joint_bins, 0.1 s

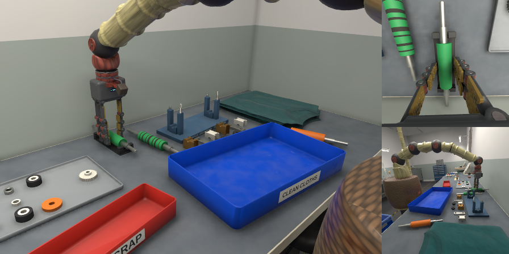R joints -9 67 13 38 0 61 2, 846 128 36, 0 0 -100, -12 99 0, 41. Torso joints 246. Base. Camera 28 470 434, 72 -58 -39, -62 -79 2

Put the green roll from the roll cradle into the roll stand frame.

128 128 128 128 128 128 128 40 128 128 128 128
